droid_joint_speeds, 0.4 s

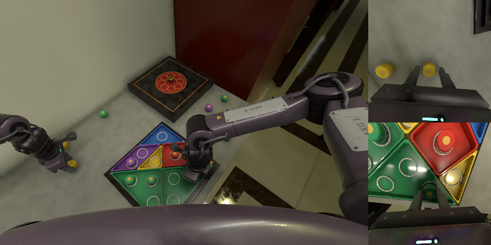R joints 77 21 -113 111 -68 -21 118, 312 -46 845, 0 0 -100, 87 -49 0, 35. L joints 67 80 -100 95 -58 -7 43, 369 457 832, 0 0 -100, -87 -50 0, 50. Torso joints 800. Base. Camera 125 1 1498, 55 -2 -84, -3 -100 0

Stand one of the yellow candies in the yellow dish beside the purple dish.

[0.00, 0.00, 0.00, 0.00, 0.00, 0.00, 0.00, 0.55, 0.00, 0.00, 0.00, 0.00, 0.00, 0.00, 0.00, 0.71, 0.000, 0.000, 0.000, 0.000]
